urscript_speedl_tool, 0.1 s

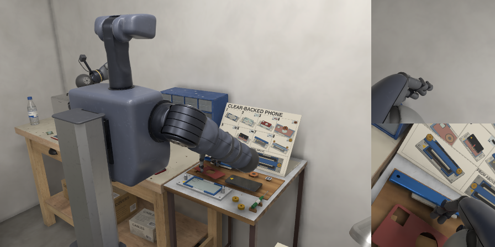R 87 659 1302, 0 100 0, 77 0 64, 79, tips 15 0 124, 23 94 126, 6 94 125, -10 40 66, -22 39 59. L -293 175 1466, 97 -17 15, 17 14 -98, 96, tips 15 12 123, 21 -106 124, 4 -106 125, -13 -107 122, -28 -104 102. Base. Camera 701, -1 32 95, 100 4 0

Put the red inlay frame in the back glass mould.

speedl(in_tool([0.002, 0.000, 0.050, 0.00, 0.00, 0.00]), a=5) # right
rq_move(44) # right
set_thumb([0.000, 0.000, 0.000]) # right
set_index([0.000, 0.000, 0.000]) # right
set_middle([0.000, 0.000, 0.000]) # right
set_ring([0.000, 0.000, 0.000]) # right
set_little([0.000, 0.000, 0.000]) # right
speedl(in_tool([0.000, 0.000, 0.000, 0.00, 0.00, 0.00]), a=5) # left
rq_move(0) # left
set_thumb([0.000, 0.000, 0.000]) # left
set_index([0.000, 0.000, 0.000]) # left
set_middle([0.000, 0.000, 0.000]) # left
set_ring([0.000, 0.000, 0.000]) # left
set_little([0.000, 0.000, 0.000]) # left
set_base([0.000, 0.000, 0.00])
